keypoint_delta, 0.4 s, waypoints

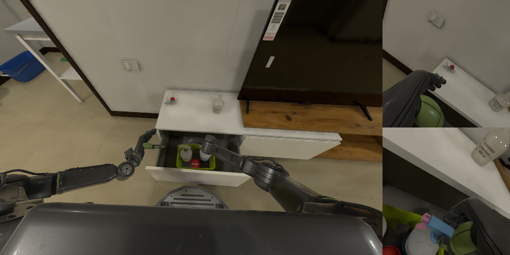R 108 797 396, 0 100 -1, 31 1 95, 14, tips 15 31 125, 21 60 125, 5 61 126, -13 63 120, -27 58 109. L -173 597 343, 79 35 50, 54 -1 -84, 96, tips 15 11 123, 21 -104 124, 4 -104 125, -13 -105 122, -28 -102 104. Base. Camera 1139, 0 82 57, 100 0 0

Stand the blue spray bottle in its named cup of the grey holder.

R498518498505500515496500487t500521493i499489496m500490496r500500500l500500500 L500500500t501500500i500500501m500499500r500499500l500498500 B500500500
